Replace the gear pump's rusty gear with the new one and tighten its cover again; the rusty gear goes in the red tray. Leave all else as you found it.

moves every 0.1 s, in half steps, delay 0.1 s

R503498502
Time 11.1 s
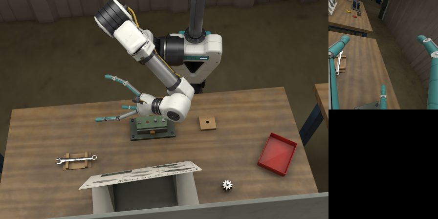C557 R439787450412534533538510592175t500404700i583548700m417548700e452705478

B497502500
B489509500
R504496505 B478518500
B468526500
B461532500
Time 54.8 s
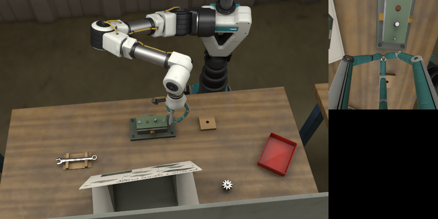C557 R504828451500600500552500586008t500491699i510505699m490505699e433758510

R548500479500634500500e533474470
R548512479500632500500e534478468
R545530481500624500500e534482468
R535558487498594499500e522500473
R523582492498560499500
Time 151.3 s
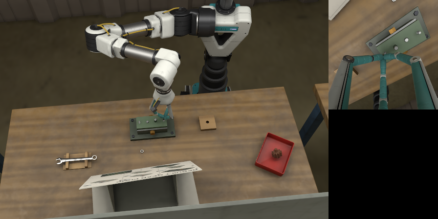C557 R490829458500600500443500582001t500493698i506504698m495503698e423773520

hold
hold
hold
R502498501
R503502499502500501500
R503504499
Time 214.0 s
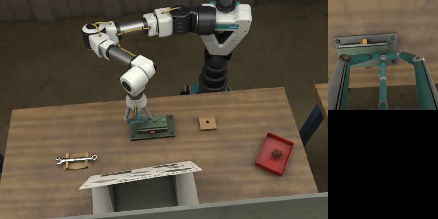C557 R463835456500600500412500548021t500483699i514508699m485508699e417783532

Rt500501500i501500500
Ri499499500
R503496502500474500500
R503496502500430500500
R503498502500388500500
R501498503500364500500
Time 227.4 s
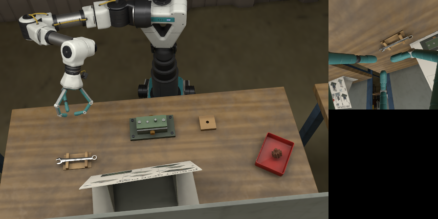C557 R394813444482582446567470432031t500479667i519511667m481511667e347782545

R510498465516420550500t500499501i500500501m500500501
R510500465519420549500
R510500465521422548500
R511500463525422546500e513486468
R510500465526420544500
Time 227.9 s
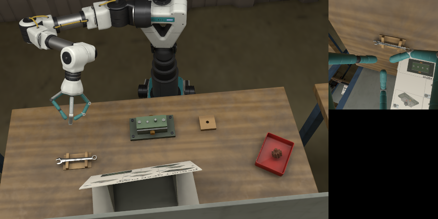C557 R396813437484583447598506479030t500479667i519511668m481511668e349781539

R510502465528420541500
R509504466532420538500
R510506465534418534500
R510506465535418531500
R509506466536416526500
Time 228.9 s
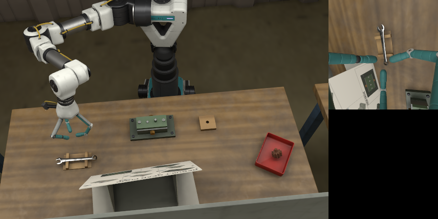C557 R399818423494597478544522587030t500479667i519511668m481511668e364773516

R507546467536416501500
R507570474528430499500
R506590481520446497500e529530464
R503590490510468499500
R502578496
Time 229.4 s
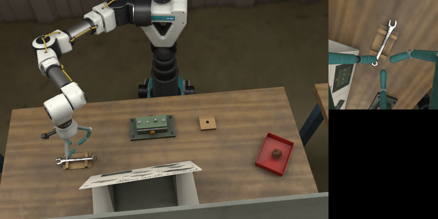C557 R401830419499600498497502600030t500479667i519511668m481511668e372776506

R502548501
R503524504500498500500
hold
R503502504500500500500
hold
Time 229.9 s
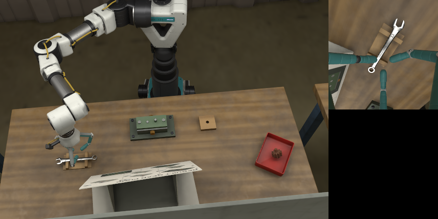C557 R401840418500600500490500600030t500479667i519511668m481511668e372780506

hold
R502512501
R503526499
R503538499
R502538501
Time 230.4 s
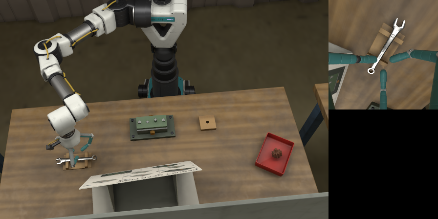C557 R401843418500600500490500600030t500479667i519511668m481511668e372781506

R501538503
R501538503
R502536501
R504534502
R503522504
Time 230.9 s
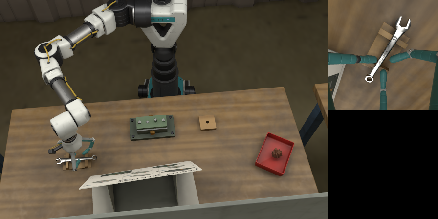C557 R401852418500600500490500600030t500479667i519511668m481511668e371785506

hold
R502502501
hold
R502500501
hold
Rt500505500i495497500m504497501
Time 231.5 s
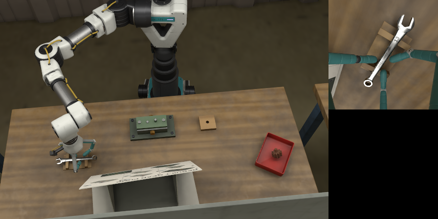C557 R401854418500600500490500600030t500479667i519511668m482511667e371786506

R501502503t500511500i490494500m509494501
Rt500511500i490494500m510494501
R501502503t500502498i497498498m502499499
Rt500506494i494495494m506496495
Rt500511490i489492489m511492490
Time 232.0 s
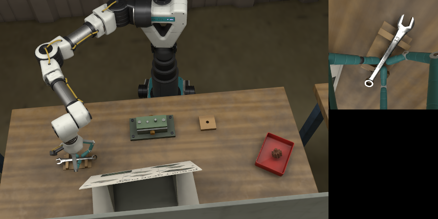C557 R401854418500600500490500600014t500485666i510507666m490507665e371786506

Rt500512492i488492491
Rt500509496i492493495m508493495
Rt500509497m507494498
Rt500510496i493494497m507494497
Rt500511495i492493496m508493496
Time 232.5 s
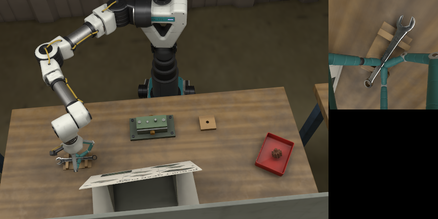C557 R401854418500600499490501600006t500488664i506505663m494506663e371786506

Rt500512494i490492495m509493495
Rt500513494m510492495
hold
hold
Ri489491494m511492494
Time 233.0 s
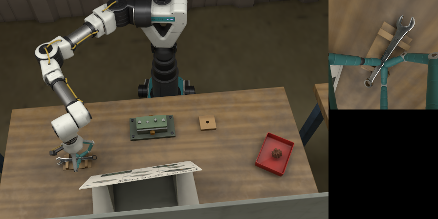C557 R401854418500600499490501600006t500488665i506505664m494506664e371786506

R503502504
R503492504
R503480504
R504468502
R504462502e504482497
R504470502
R503482504
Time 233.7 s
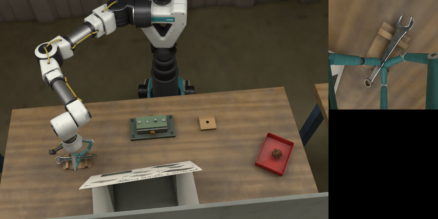C557 R401850418500600500490500600005t500488666i506505664m494505664e371784506

hold
hold
hold
hold
R502474501
R504450502
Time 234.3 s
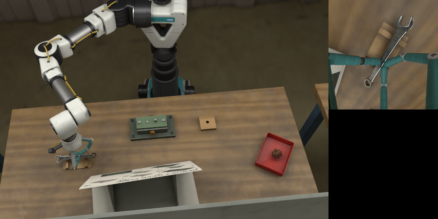C557 R401849418500600500490500600005t500488666i506505664m494505664e371783506

R517426507497498501500
R534420517496496500500
R559434530491494500500
R583460541489494499500e487486516
R598480550488492498500
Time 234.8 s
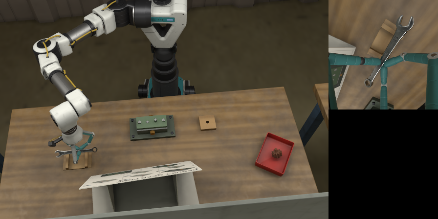C557 R407836421500600496488504599005t500488666i506505664m494505664e370779507

R606488552486492497500
R607492554486490497500
R609494555487490495500
R608494553487490495500e495502504
R608494553486490497500e500496500
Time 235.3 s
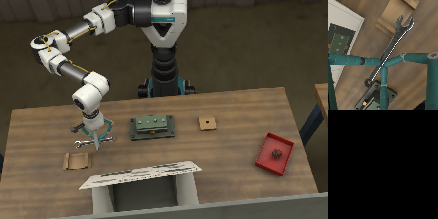C557 R426834430502599487483513598005t500488666i506505664m494505664e368778510

R608494553486490497500
R608494553486490497500
R608496553487490495500
R608496553487490495500
R607498554487490495500
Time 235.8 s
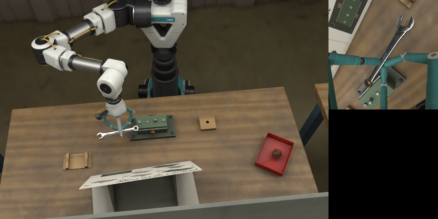C557 R450833441506597476476524594005t500488666i506505664m494505664e371778507

R607498554487490495500
R608500553487490495500e533500470
R608500553487490495500e536498467
R606502552487492495500e543500464
R606502552488490493500e544498465
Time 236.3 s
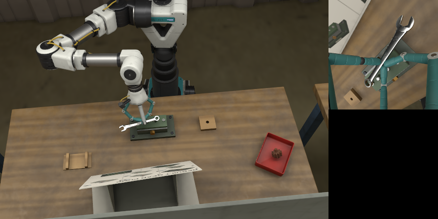C557 R472833451511594467471534589005t500488666i506505664m494505664e379777500

R608502553486490492500e551504462
R607502554486490492500e561502460
R607504554485490494500
R606504552487490495500
R606504552487490495500
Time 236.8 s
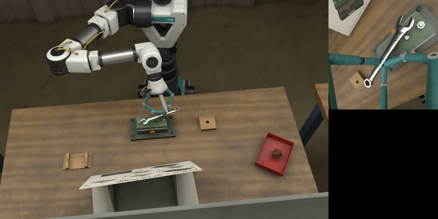C557 R494834461517590459467544583005t500488666i505505664m494505664e393777491

R603506550487492495500
R586516543487492495500
R566528534
R539538521495496497500
R519540511
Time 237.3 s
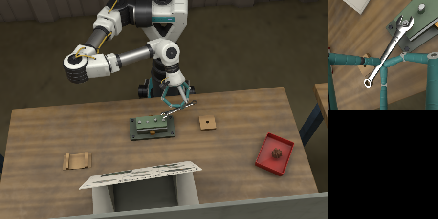C557 R512837469522586453464552577005t500488666i505505664m494505664e408780484

R508530507
hold
hold
hold
hold
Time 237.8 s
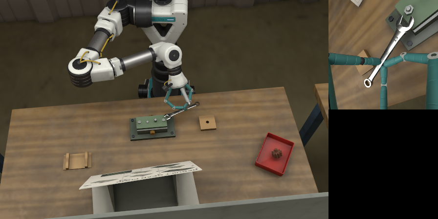C557 R514842470523585453464553577005t500488666i505505664m494505664e408783484

R500498500497500501500
R498500499496500500500
R496500498493500501500
R496500498
R496498498
R496498498
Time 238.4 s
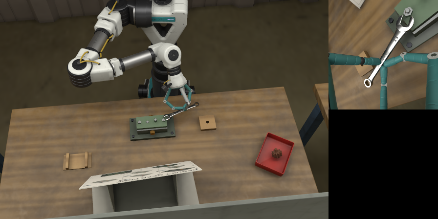C557 R513842469523584450463555575005t500488666i505505664m494505664e408783484

R499498497500502500500
R500498496500504500500
R502498492500508500500
R504498489500510500500
R508498490500512500500
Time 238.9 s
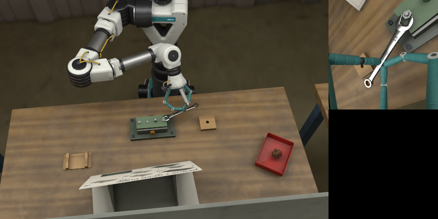C557 R512843468522584450466555576005t500488667i506505664m494505664e408783484

R506496489500512500500
R502496492500512500500
R498498492
R496500495
R493500496
